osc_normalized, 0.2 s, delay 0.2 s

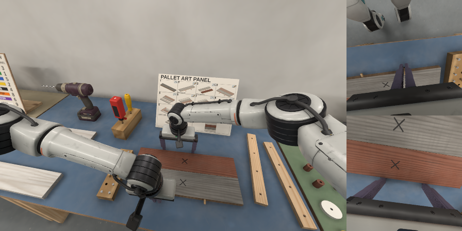R 562 -25 15, 14 -3 -99, 14 99 -1, 128. L 343 56 33, 14 -2 -99, 13 99 0, 6. Base. Head 0 40. Camera 155 0 575, 77 0 -64, 0 -100 0

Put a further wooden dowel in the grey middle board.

[0.000, 0.000, 0.000, 0.000, 0.000, 0.000, -1.00, -0.013, 0.000, 0.000, 0.000, 0.000, 0.000, 1.00, 0.000, 0.000, 0.000, 0.000, 0.000]
